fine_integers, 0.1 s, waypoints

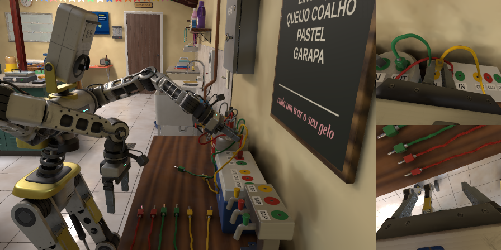R 344 -290 102, 0 0 -100, 0 -100 0, 110. L 694 -7 215, 83 -2 -55, -2 -100 0, 17. Base. Camera 619 -1019 553, -10 95 -28, 99 11 2
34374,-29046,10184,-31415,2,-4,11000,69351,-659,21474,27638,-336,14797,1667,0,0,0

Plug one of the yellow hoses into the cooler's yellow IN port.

34377,-29048,10199,-31416,3,-3,11000,69088,-429,20430,27692,-423,14691,0,-1,-5,2
